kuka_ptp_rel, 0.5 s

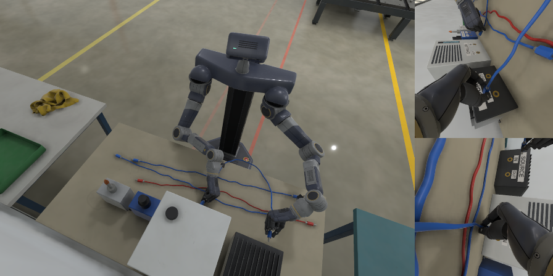R joints 2 48 -58 83 0 -68 -13, 606 38 15, 63 -39 -67, 53 85 0, 0, tips 14 42 125, 18 51 126, 6 45 62, -10 43 56, -22 42 51. L joints 58 75 -64 58 109 -67 -117, 657 364 104, 74 0 -67, -1 100 0, 4, tips 15 -34 124, 16 -60 126, 6 -45 62, -10 -43 56, -22 -42 51. Torso joints 465. Base. Camera 945 148 1058, -55 -19 -81, -37 93 4

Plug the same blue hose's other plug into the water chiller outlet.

R: PTP_REL {A1 0.05, A2 0.03, A3 0.04, A4 -0.07, A5 0.06, A6 0.09, A7 -0.08}
R: GRIP(31.1)
R: SET_thumb({thumb_x -1.3, thumb_y -42.9, thumb_z 3.6})
R: SET_index({index_x -4.7, index_y 42.8, index_z 4.9})
R: SET_middle({middle_x 0.0, middle_y -0.8, middle_z 8.2})
R: SET_ring({ring_x 0.1, ring_y -0.8, ring_z 6.4})
R: SET_little({little_x 0.7, little_y -2.2, little_z 8.3})
L: GRIP(0.0)
L: SET_thumb({thumb_x 1.4, thumb_y -0.3, thumb_z 0.1})
